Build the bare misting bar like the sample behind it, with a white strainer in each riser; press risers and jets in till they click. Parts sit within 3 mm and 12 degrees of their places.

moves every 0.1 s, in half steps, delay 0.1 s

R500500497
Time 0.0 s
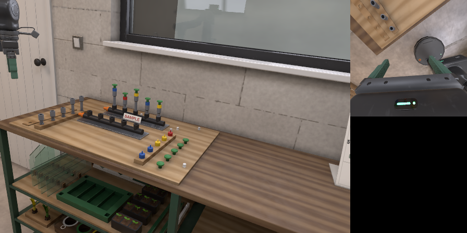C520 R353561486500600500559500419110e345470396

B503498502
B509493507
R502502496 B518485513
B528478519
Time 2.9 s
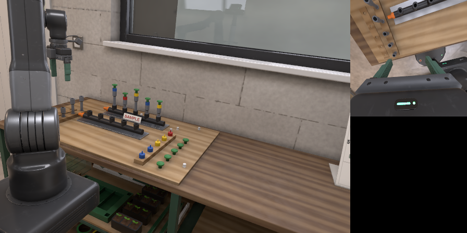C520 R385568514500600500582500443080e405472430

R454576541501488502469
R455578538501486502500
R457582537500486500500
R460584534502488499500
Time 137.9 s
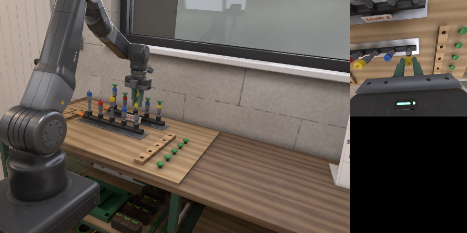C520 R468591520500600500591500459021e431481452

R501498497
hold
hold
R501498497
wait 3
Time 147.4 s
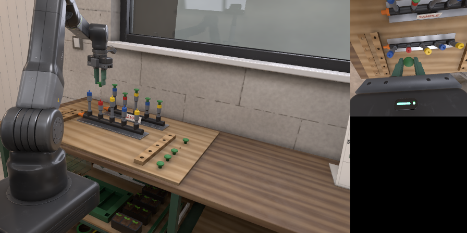C520 R417576543500600500591500459028e411483457

R446502522
R469502513
R486500504
hold
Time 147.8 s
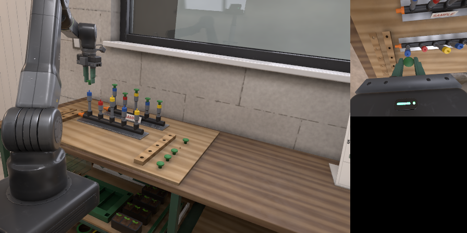C520 R404576549500600500591500459028e405486461

R501498497
hold
hold
hold
R502498495
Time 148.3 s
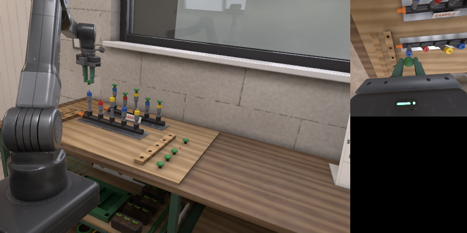C520 R404577549500600500591500459028e405486462

R504498494
R505498496
hold
hold
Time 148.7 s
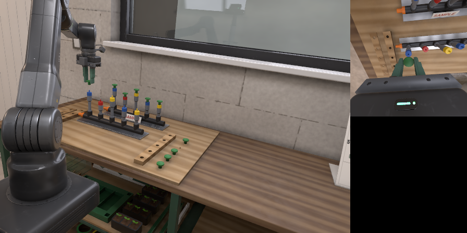C520 R404577549500600500591500459028e405486461

hold
R501516497
R501532497
R501532497
R501522497
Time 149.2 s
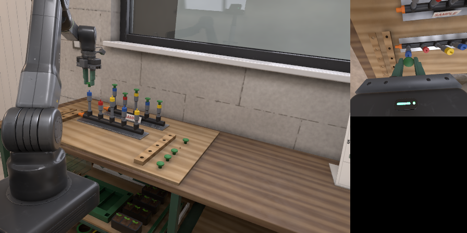C520 R404580549500600500591500459028e405487463

R500520496
R501520497
R501514497
hold
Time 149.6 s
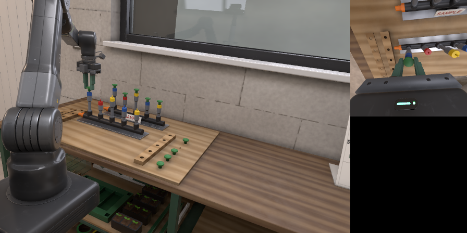C520 R404585549500600500591500459028e405488464

hold
R501498497500500500510
hold
hold
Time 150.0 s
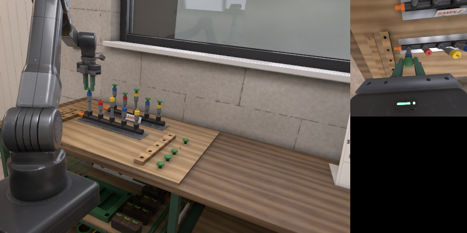C520 R404586549500600500591500459028e405488465

hold
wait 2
R501496497
R501482497
R505468496500500500508
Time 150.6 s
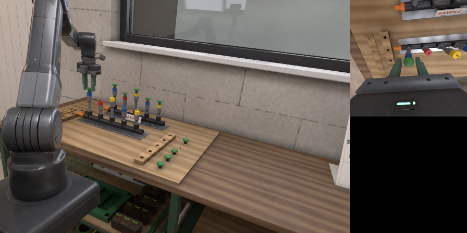C520 R404586549500600500591500459038e405488465

R524462490
R549466482
R577476470
R596490465
